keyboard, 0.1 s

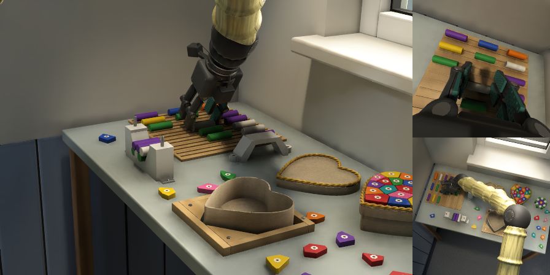R -6 458 1352, -27 82 50, 87 -1 48, 49. Camera 1295, 1 35 94, 100 -1 0

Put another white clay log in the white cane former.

> r8 s1 x4
